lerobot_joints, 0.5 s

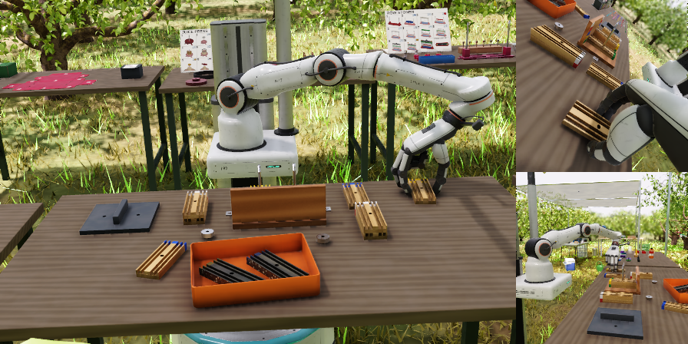R joints -61 67 36 -73 144 98, 433 524 22, 0 0 -100, -8 -100 0, 57, tips 21 26 177, 33 105 178, 9 105 178, -14 57 93, -31 55 84. Torso joints 482. Base. Camera 2033 118 667, -94 -3 -34, -2 100 -5
{"j1.pos": -61.1, "j2.pos": 66.7, "j3.pos": 36.0, "j4.pos": -72.5, "j5.pos": 144.2, "j6.pos": 97.7, "grip.pos": 42, "thumb_x.pos": 21.3, "thumb_y.pos": 26.2, "thumb_z.pos": 176.9, "index_x.pos": 33.3, "index_y.pos": 104.5, "index_z.pos": 178.2, "middle_x.pos": 9.2, "middle_y.pos": 105.1, "middle_z.pos": 178.1, "ring_x.pos": -13.9, "ring_y.pos": 57.2, "ring_z.pos": 93.5, "little_x.pos": -30.6, "little_y.pos": 55.5, "little_z.pos": 84.4, "t1.pos": 482.5, "forward.pos": 0.0, "left.pos": 0.0, "turn_left.pos": 0.0}

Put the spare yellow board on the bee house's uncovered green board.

{"j1.pos": -61.1, "j2.pos": 66.7, "j3.pos": 36.0, "j4.pos": -72.5, "j5.pos": 144.1, "j6.pos": 97.8, "grip.pos": 28, "thumb_x.pos": 21.2, "thumb_y.pos": 31.4, "thumb_z.pos": 175.9, "index_x.pos": 33.4, "index_y.pos": 97.7, "index_z.pos": 177.4, "middle_x.pos": 9.2, "middle_y.pos": 99.1, "middle_z.pos": 177.2, "ring_x.pos": -13.9, "ring_y.pos": 57.2, "ring_z.pos": 93.6, "little_x.pos": -30.3, "little_y.pos": 55.5, "little_z.pos": 84.5, "t1.pos": 482.5, "forward.pos": -0.1, "left.pos": 0.1, "turn_left.pos": 0.0}
